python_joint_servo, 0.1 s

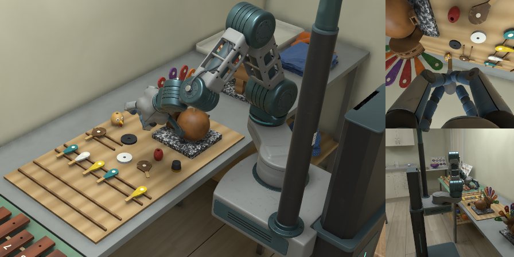R joints 39 -120 20 123 61 32 -3, 484 104 189, 70 -30 -65, 57 77 27, 18, tips 0 -7 155, 14 0 158, 0 31 157, -28 0 156. Torso joints 587. Base. Camera -515 1151 1114, 51 -66 -56, -76 -64 6
arm.servo_j([0.688, -2.100, 0.342, 2.148, 1.069, 0.566, -0.053])
arm.gripper.move(0.018)
arm.move_thumb(0.000, -0.007, 0.155)
arm.move_index(0.014, 0.000, 0.158)
arm.move_middle(0.000, 0.031, 0.157)
arm.move_ring(-0.028, 0.000, 0.156)
torso.move(0.587)
base.move(0.000, 0.000, 0.000)

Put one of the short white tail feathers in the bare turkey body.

arm.servo_j([0.626, -2.083, 0.420, 2.215, 1.175, 0.563, -0.187])
arm.gripper.move(0.016)
arm.move_thumb(0.000, -0.006, 0.155)
arm.move_index(0.010, 0.000, 0.156)
arm.move_middle(0.000, 0.028, 0.156)
arm.move_ring(-0.026, 0.000, 0.156)
